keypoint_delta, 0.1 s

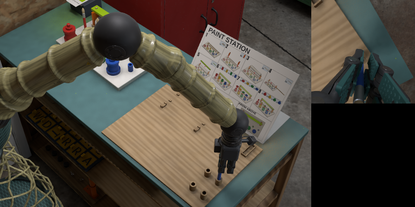R 236 1293 906, 0 100 0, -9 0 -100, 11. Base. Camera 1407, 0 73 68, 100 0 0

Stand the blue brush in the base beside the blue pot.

R500485499499500490501500512 B500500500
